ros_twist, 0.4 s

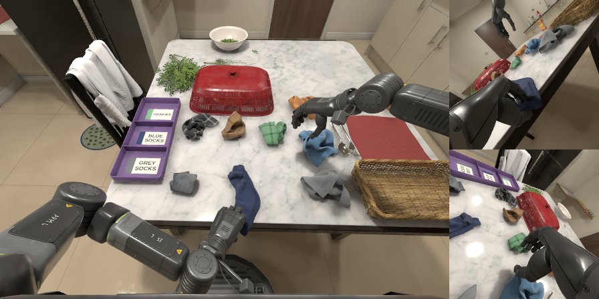R 501 -254 179, 0 1 -100, 77 64 1, 44, tips 15 18 124, 21 76 125, 4 77 125, -12 77 122, -27 79 109. L 255 -39 12, 31 -16 -94, -82 45 -35, 20, tips 16 -32 124, 21 -65 126, 4 -67 125, -13 -62 122, -28 -64 110. Base. Head 0 52. Camera 76 -2 643, 60 0 -80, 0 -100 0

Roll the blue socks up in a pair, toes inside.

right_twist: {linear: {x: 0.001, y: 0.000, z: 0.000}, angular: {x: 0.00, y: 0.00, z: 0.00}}
right_gripper: {position: 0.044}
right_thumb: {thumb_x: 0.000, thumb_y: 0.000, thumb_z: 0.000}
right_index: {index_x: 0.000, index_y: 0.000, index_z: 0.000}
right_middle: {middle_x: 0.000, middle_y: 0.000, middle_z: 0.000}
right_ring: {ring_x: 0.000, ring_y: 0.000, ring_z: 0.000}
right_little: {little_x: 0.000, little_y: 0.000, little_z: 0.000}
left_twist: {linear: {x: 0.008, y: -0.006, z: 0.011}, angular: {x: 0.27, y: 0.49, z: 0.00}}
left_gripper: {position: 0.010}
left_thumb: {thumb_x: 0.001, thumb_y: -0.021, thumb_z: -0.007}
left_index: {index_x: 0.000, index_y: 0.012, index_z: -0.004}
left_middle: {middle_x: 0.000, middle_y: 0.007, middle_z: -0.001}
left_ring: {ring_x: 0.002, ring_y: 0.001, ring_z: 0.000}
left_little: {little_x: 0.002, little_y: 0.001, little_z: 0.000}
cmd_vel: {linear: {x: 0.000, y: 0.000}, angular: {z: 0.000}}
head: {pan: 0.00, tilt: 0.00}
